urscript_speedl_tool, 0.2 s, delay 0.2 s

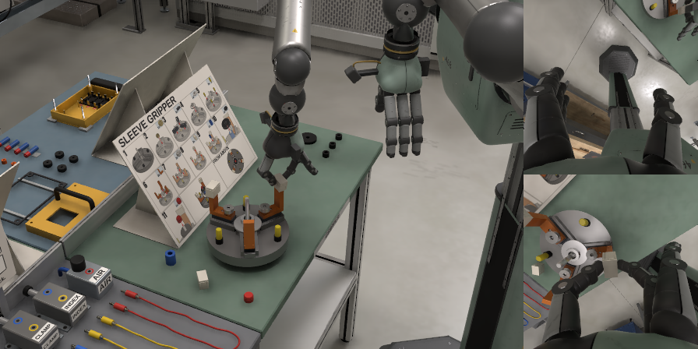R 34 952 1305, -6 99 15, 84 -3 54, 16, tips 0 -18 144, 23 84 143, 0 15 146, -23 84 143. L 233 679 1089, 0 100 0, -14 0 99, 126, tips 0 76 145, 23 -74 147, 0 -74 147, -23 -74 147. Base. Camera 1119, 0 59 81, 100 1 0

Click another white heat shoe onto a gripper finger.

speedl(in_tool([-0.002, 0.003, 0.038, 0.00, 0.00, 0.00]), a=5) # right
rq_move(255) # right
set_thumb([0.000, 0.052, -0.036]) # right
set_index([0.000, 0.000, 0.000]) # right
set_middle([0.000, -0.071, -0.065]) # right
set_ring([0.000, -0.007, 0.003]) # right
speedl(in_tool([0.000, 0.000, 0.000, 0.00, 0.00, 0.00]), a=5) # left
rq_move(0) # left
set_thumb([0.000, 0.000, 0.000]) # left
set_index([0.000, 0.000, 0.000]) # left
set_middle([0.000, 0.000, 0.000]) # left
set_ring([0.000, 0.000, 0.000]) # left
set_base([0.000, 0.000, 0.00])
